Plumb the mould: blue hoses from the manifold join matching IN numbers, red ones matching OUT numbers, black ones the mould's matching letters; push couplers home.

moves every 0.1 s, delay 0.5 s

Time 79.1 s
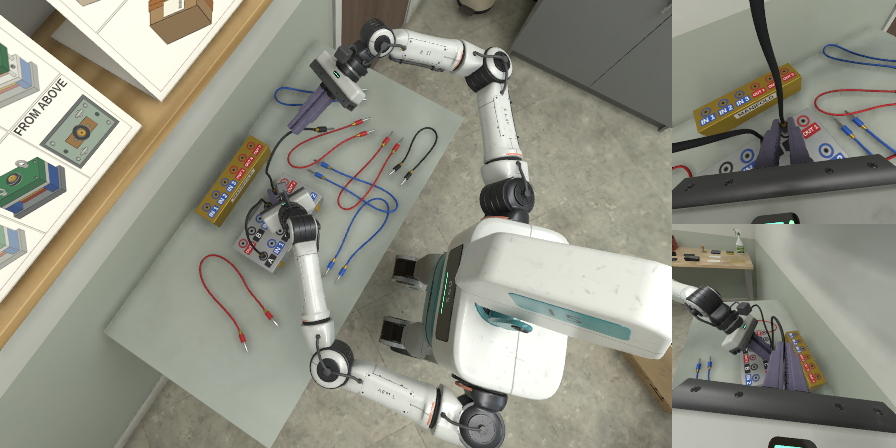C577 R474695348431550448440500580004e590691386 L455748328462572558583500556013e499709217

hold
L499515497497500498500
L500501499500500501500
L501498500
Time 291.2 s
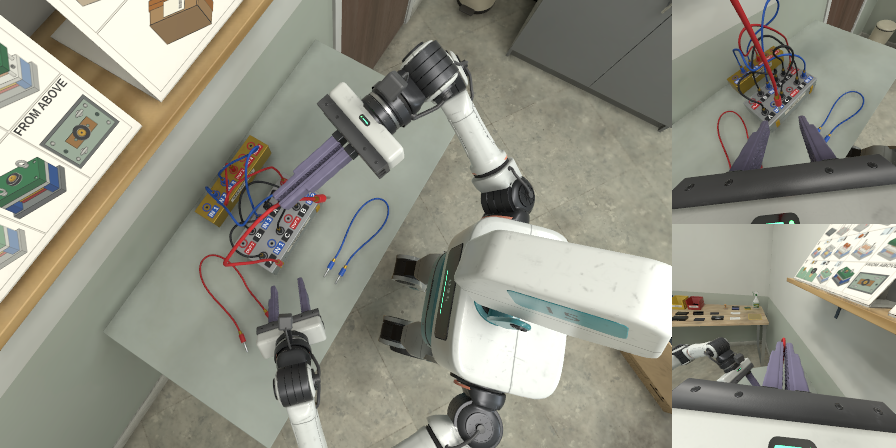C577 R480625283425528440438500578005e555666364 L472715259482573566595496530053e504704154

hold
hold
hold
hold
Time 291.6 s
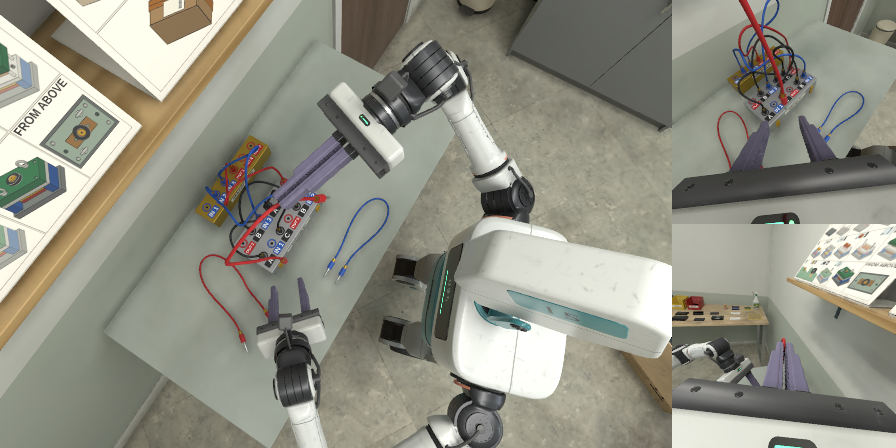C577 R480625283425528440438500578005e555666364 L472715259482573566595496530053e504704154

hold
hold
hold
R500500499 L499501503500500499490
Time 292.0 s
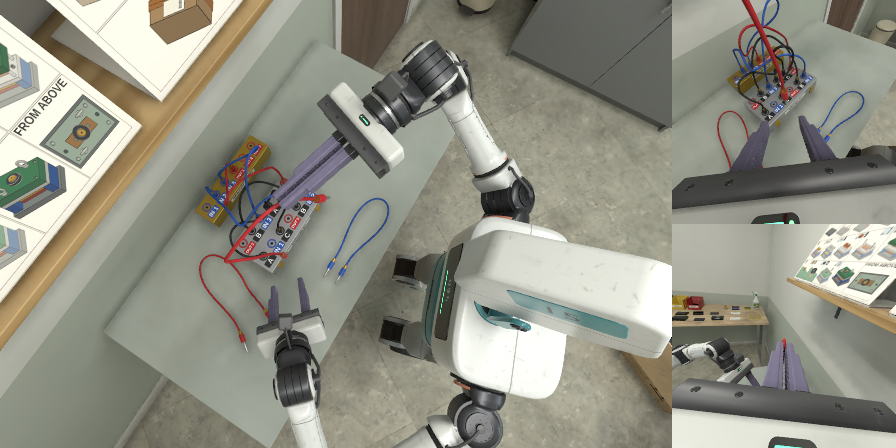C577 R480625283425528440438500578005e555666364 L472715259482573566595496530053e504704154

R501500499 L499501506
R502500500 L498502512
R504500501 L497502516
R503500503 L496502516
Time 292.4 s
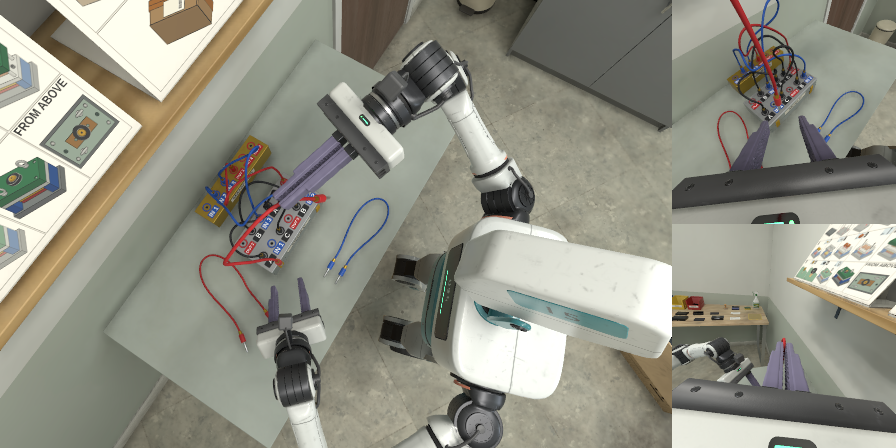C577 R480625283425528440438500578005e555666364 L472715259482573566595496530053e504704154

R502500503 L496501514
R501500502 L496501512
R499500501 L496501512
R497499500 L497500512
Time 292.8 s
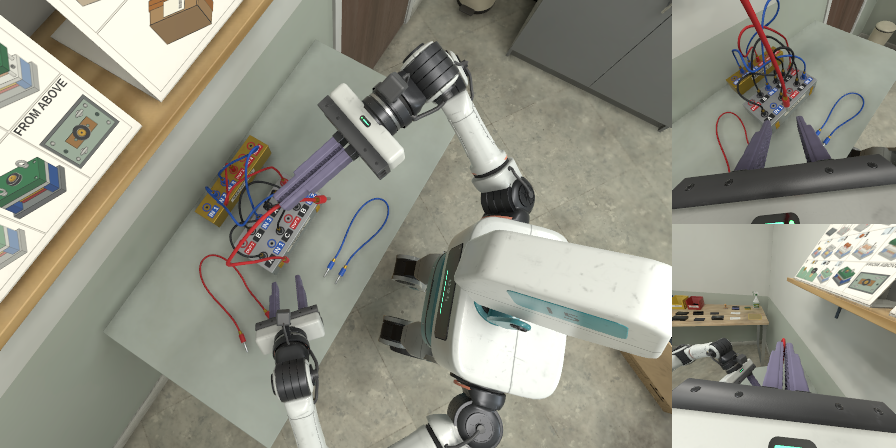C577 R481626283425528440438500578005e555666364 L471715262483574566595495530043e502704156

R496500499 L497500511
R497500498 L497500511
R498500498 L496500510
L497500508
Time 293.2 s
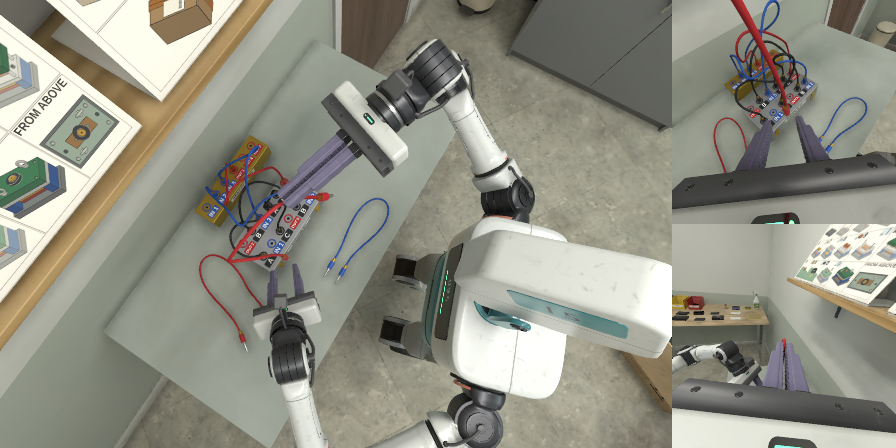C577 R482626284425528440438500578005e556666364 L470716268483574565595495530043e500704162

L499501505
hold
L500500500
L500500500500500500460
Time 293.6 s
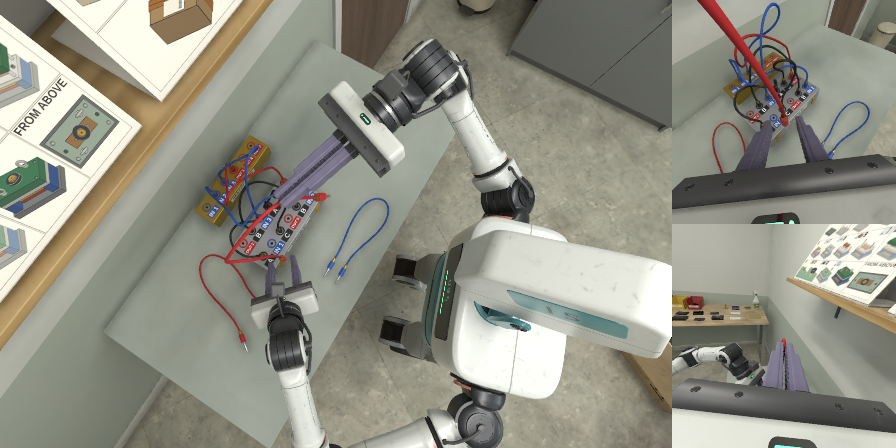C577 R480626284425528440438500578005e555666364 L468716273483574565595495530043e498703166

L500500500500499500460
L500500500500500500460
hold
hold
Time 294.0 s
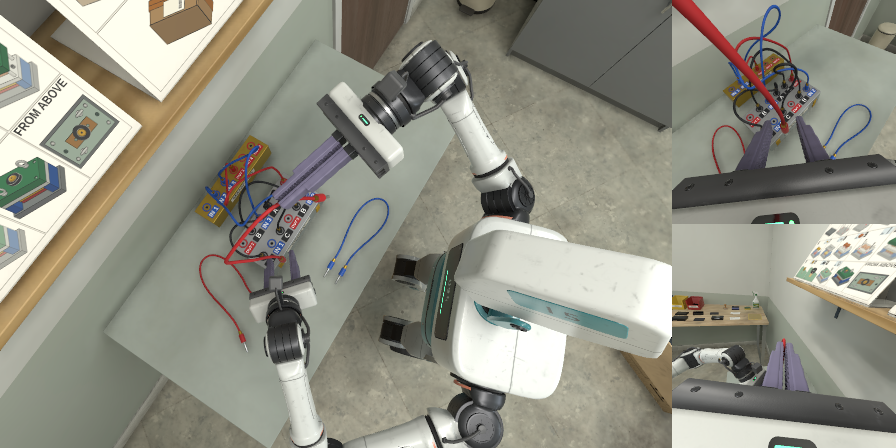C577 R480626284425528440438500578005e555666364 L467716276483574565595495530043e497703168

L500500500500499500478
hold
hold
hold
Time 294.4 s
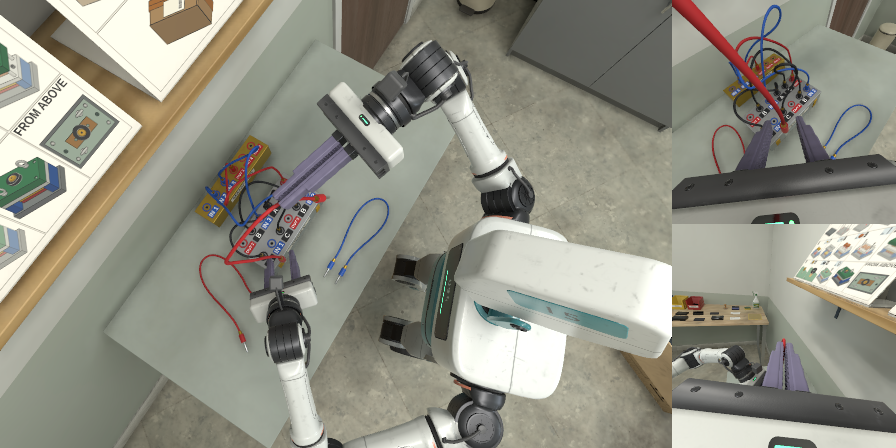C577 R480626284425528440438500578005e555666364 L467716276483574565595495531043e497703168

hold
R499507504500501500500 L494501498
R497516509500502500500 L486502496
R494526516500503500500 L474505494
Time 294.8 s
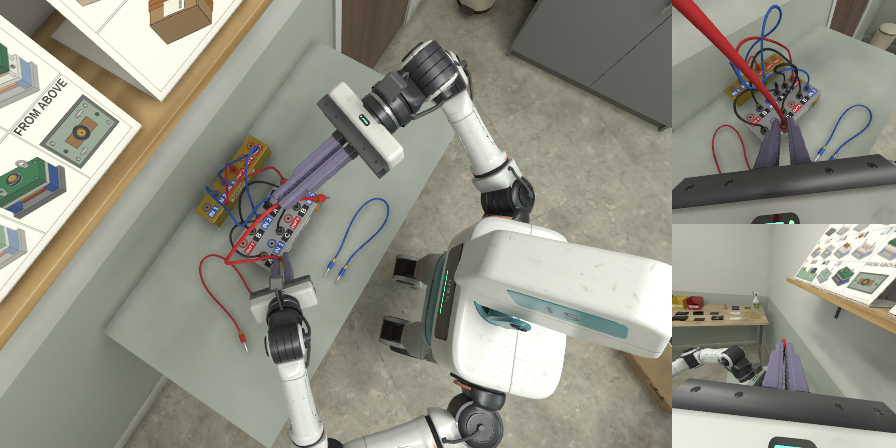C577 R480626284425528440438500578005e555666364 L467716276482574565595495531013e497703168

R493532520500503500500e513521519 L463507494500500501500
R493537523500503500500 L455510501500499502500
R493539524500504500500 L452511511500498503500
R492539523500504499500 L457512525500498503500
R493536522501503499500 L465513534500499503500
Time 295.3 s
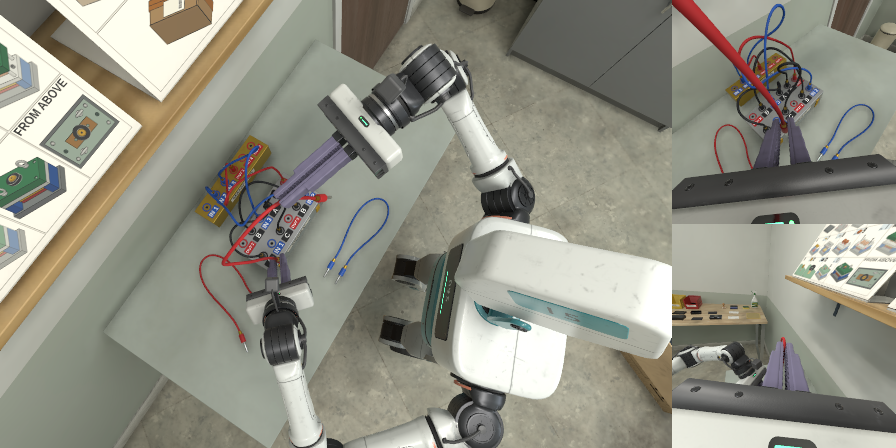C577 R480629285424528441439500579005e556669366 L465717275483574565595495531013e497704168

R493533521501503500500 L476518535500499503500
R494532520500504500500 L485522530501499503500
R494530518 L493526520
R494527516500503500500 L497526510
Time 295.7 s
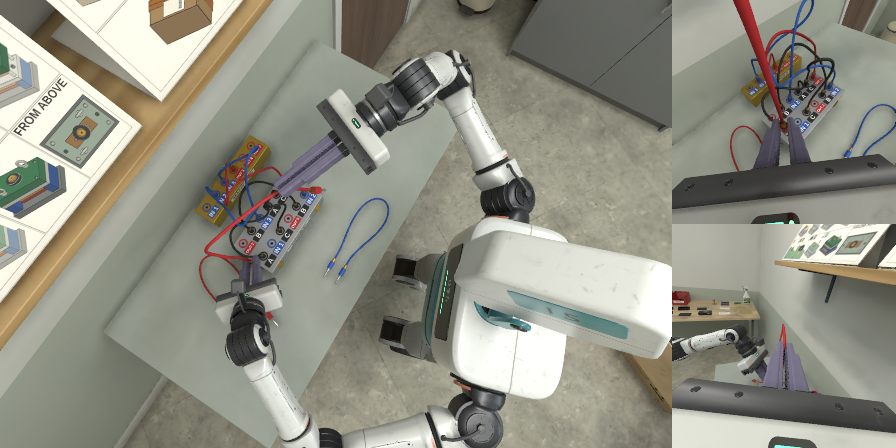C577 R476645295421527445443500582005e562679374 L446721275481573565595496532013e495704174

R496523513500503500500 L499520503
R497518511 L501513500
R498510506500501499500 L501506500
hold
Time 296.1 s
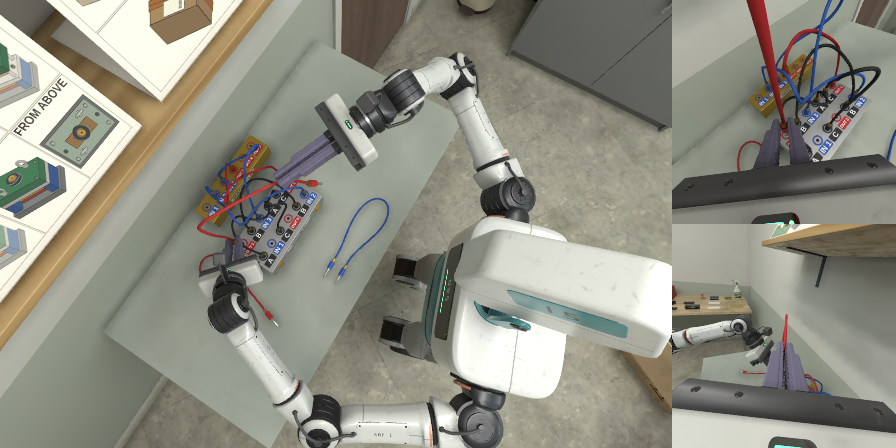C577 R473660304418528450448500585005e569689380 L434729289478573565595499532013e493705190

hold
hold
L500500500
hold
